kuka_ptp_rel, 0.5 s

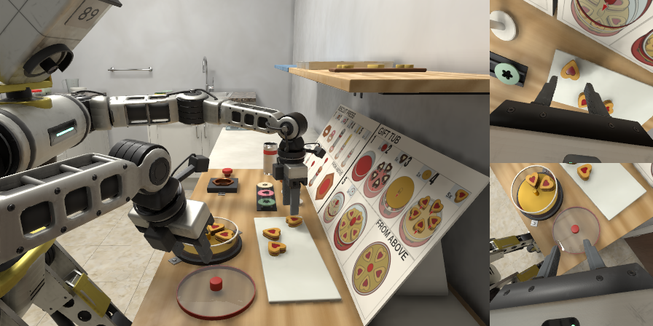R joints 92 74 -91 132 -86 60 -5, 367 -175 120, 23 45 -86, 89 -46 0, 45. L joints 92 12 -101 48 -82 83 42, 594 117 64, 2 0 -100, 12 -99 0, 52. Torso joints 339. Base. Camera 424 -673 424, 6 95 -29, 100 -7 0

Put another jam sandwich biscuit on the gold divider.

L: PTP_REL {A1 -2.17, A2 -1.81, A3 -0.06, A4 -4.87, A5 0.02, A6 -0.82, A7 -2.48}
